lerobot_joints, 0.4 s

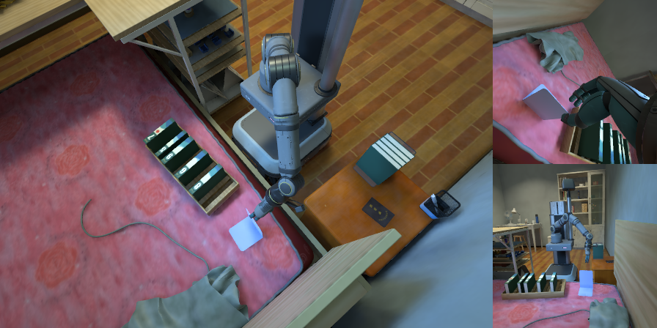R joints -49 53 5 82 123 -46 -83, 445 353 244, -4 -13 -99, 99 -11 -3, 26, tips 13 20 105, 18 58 105, 3 58 105. Torso joints 248. Base. Camera 555 509 1135, -20 -35 -92, -77 64 -8
{"j1.pos": -48.8, "j2.pos": 53.0, "j3.pos": 5.5, "j4.pos": 81.9, "j5.pos": 122.9, "j6.pos": -46.5, "j7.pos": -83.1, "grip.pos": 32, "thumb_x.pos": 12.8, "thumb_y.pos": 20.0, "thumb_z.pos": 104.6, "index_x.pos": 17.8, "index_y.pos": 58.1, "index_z.pos": 104.9, "middle_x.pos": 3.2, "middle_y.pos": 58.2, "middle_z.pos": 105.0, "t1.pos": 248.0, "forward.pos": 0.0, "left.pos": 0.0, "turn_left.pos": 0.0}

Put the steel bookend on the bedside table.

{"j1.pos": -48.6, "j2.pos": 64.5, "j3.pos": 2.6, "j4.pos": 69.6, "j5.pos": 123.1, "j6.pos": -46.7, "j7.pos": -86.1, "grip.pos": 31, "thumb_x.pos": 12.6, "thumb_y.pos": 20.1, "thumb_z.pos": 104.6, "index_x.pos": 17.8, "index_y.pos": 57.6, "index_z.pos": 104.9, "middle_x.pos": 3.2, "middle_y.pos": 58.3, "middle_z.pos": 105.0, "t1.pos": 248.7, "forward.pos": 0.0, "left.pos": 0.0, "turn_left.pos": 0.0}
